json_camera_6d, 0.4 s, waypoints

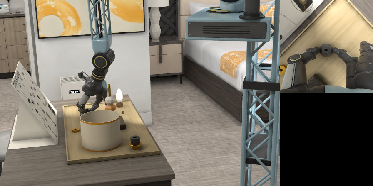R -236 78 2030, -30 81 50, 61 -25 76, 39, tips 0 -33 176, 30 109 169, 0 30 178, -30 108 170. Camera 683, -3 -96 -28
{"arm": {"position": [-0.236, 0.078, 2.030], "rotation": [-0.738, -0.530, 0.418, 0.606, -0.247, 0.756], "gripper": 0.039, "thumb": [0.000, -0.033, 0.176], "index": [0.030, 0.109, 0.169], "middle": [0.000, 0.030, 0.178], "ring": [-0.030, 0.108, 0.170]}}

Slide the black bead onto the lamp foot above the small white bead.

{"arm": {"position": [-0.215, 0.029, 1.989], "rotation": [-0.812, -0.490, 0.316, 0.484, -0.265, 0.834], "gripper": 0.025, "thumb": [0.000, -0.026, 0.174], "index": [0.030, 0.100, 0.174], "middle": [0.000, 0.017, 0.175], "ring": [-0.030, 0.100, 0.174]}}
